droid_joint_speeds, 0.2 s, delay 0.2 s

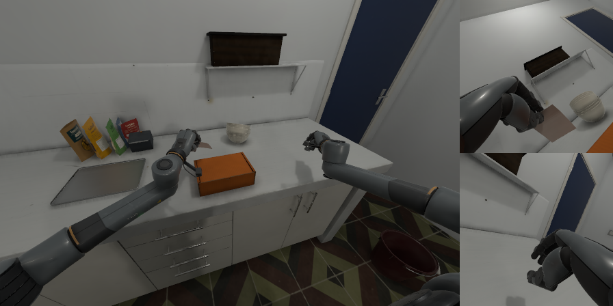R joints 3 88 -20 95 7 -35 112, 634 -582 128, 59 -10 -80, 57 -65 50, 23, tips 17 29 123, 26 69 125, 6 68 124, -13 40 66. L joints 54 36 -60 89 -36 -31 100, 709 -61 199, 75 -38 -53, -47 24 -85, 0, tips 17 -38 123, 24 -50 125, 6 -52 124, -14 -42 56. Torso joints 625. Base. Head -17 34. Camera 135 -26 518, 79 -24 -56, -30 -96 0

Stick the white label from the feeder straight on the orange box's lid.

[1.11, -0.24, -0.75, -0.25, 1.81, -0.09, -2.20, 0.69, 0.000, 0.000, 0.000, 0.000, 0.000, 0.000, 0.000, 0.000, 0.000, 0.000, 0.000, 0.000, 0.20, -1.04, -0.21, -0.54, -0.14, -1.47, -0.24, 1.00, 0.000, 0.000, 0.000, 0.000, 0.000, 0.000, 0.000, 0.000, 0.000, 0.000, 0.000, 0.000, -0.003, 0.000, 0.000, 0.00, 0.00, 0.00]
